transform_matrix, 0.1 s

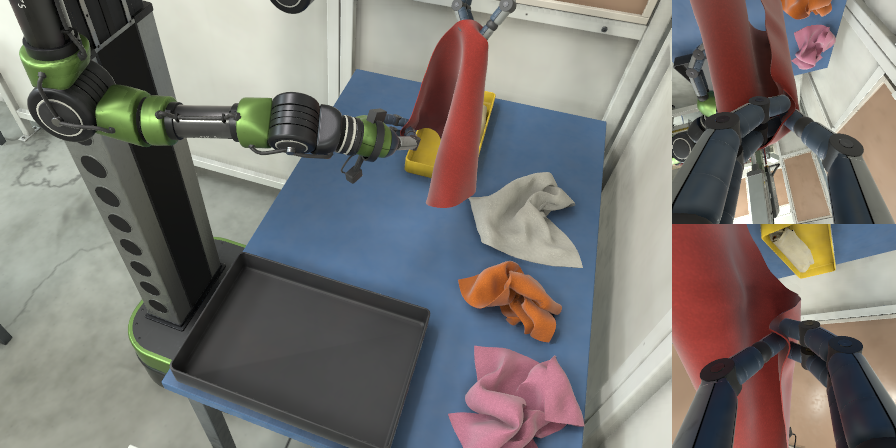R 518 18 282, 31 84 -44, -94 34 0, 0, tips 0 -6 145, 12 4 147, -12 4 146. L 604 66 463, 15 -58 -80, 95 -14 28, 0, tips 0 5 146, 12 -3 146, -12 -5 148. Base. Camera 678 -722 892, -24 61 -75, 93 37 0
right matrix: -0.146 -0.940 0.308 0.518 -0.414 0.341 0.844 0.018 -0.898 -0.004 -0.439 0.282; gripper: 0.000; thumb: 0.000 -0.006 0.145; index: 0.012 0.004 0.147; middle: -0.012 0.004 0.146
left matrix: 0.277 0.949 0.151 0.604 0.803 -0.142 -0.579 0.066 -0.528 0.281 -0.801 0.463; gripper: 0.000; thumb: 0.000 0.005 0.146; index: 0.012 -0.003 0.146; middle: -0.012 -0.005 0.148
base: 0.000 0.000 0.000

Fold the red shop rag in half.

right thumb: 0.000 0.016 0.133; index: 0.012 -0.014 0.137; middle: -0.012 -0.011 0.137
left matrix: 0.277 0.949 0.150 0.604 0.803 -0.142 -0.579 0.066 -0.528 0.281 -0.801 0.463; thumb: 0.000 -0.019 0.131; index: 0.012 0.013 0.138; middle: -0.012 0.016 0.136
